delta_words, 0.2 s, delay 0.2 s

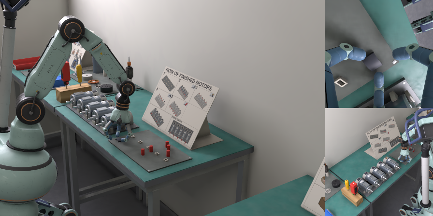R -205 906 1933, -18 98 -10, -86 -11 50, 48, tips 0 -31 132, 28 16 133, -28 16 133. Base. Camera 1722, 0 36 93, 100 0 0

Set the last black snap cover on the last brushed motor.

R down 6 tipaway 0 close 2t500502500i497498500m503499500 B500500500
